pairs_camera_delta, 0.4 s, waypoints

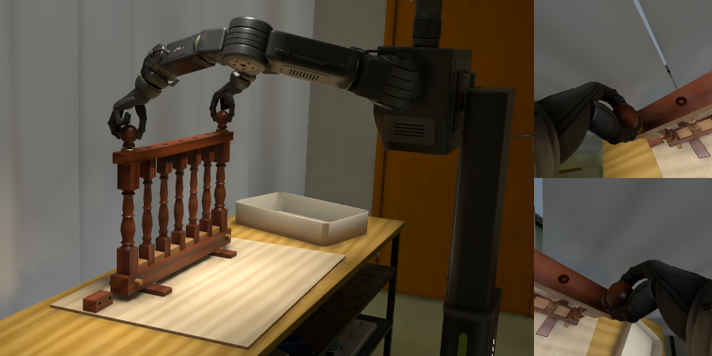R -135 -183 2175, -3 98 17, -83 -12 54, 36, tips 12 15 104, 20 64 105, 5 64 105, -9 34 53, -18 33 48. L -334 -105 1731, -2 98 17, 97 6 -22, 35, tips 13 -16 104, 20 -63 105, 5 -64 105, -8 -33 53, -18 -33 47. Base. Camera 658, 4 -98 -19

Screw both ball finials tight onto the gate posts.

R: position x=-2 y=+0 z=+0 rotation rx=-1.2 ry=+51.0 rz=+9.8 grip=-17 thumb thumb_x=+4 thumb_y=+21 thumb_z=-5 index index_x=-1 index_y=-12 index_z=-2 middle middle_x=+0 middle_y=-11 middle_z=-3 ring ring_x=+0 ring_y=+0 ring_z=-2 little little_x=+0 little_y=+0 little_z=-3 | L: position x=-2 y=-2 z=-2 rotation rx=-1.3 ry=+51.8 rz=+10.7 grip=-15 thumb thumb_x=+0 thumb_y=-20 thumb_z=-4 index index_x=-1 index_y=+12 index_z=-2 middle middle_x=+0 middle_y=+12 middle_z=-3 ring ring_x=+0 ring_y=+0 ring_z=-3 little little_x=+0 little_y=+0 little_z=-3 | base forward=+0 left=+0 turn_left=+0.0
